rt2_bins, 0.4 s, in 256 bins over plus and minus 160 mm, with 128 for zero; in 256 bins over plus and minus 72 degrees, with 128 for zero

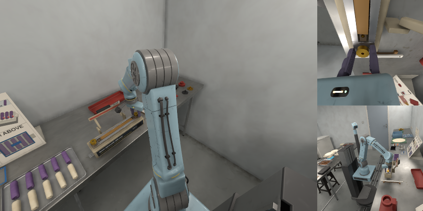R 462 -158 83, 1 0 -100, 96 29 0, 35. Base. Camera -2 121 551, 53 -58 -62, -74 -68 0

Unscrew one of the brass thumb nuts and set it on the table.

0 127 117 128 129 128 43 129 128 128 128
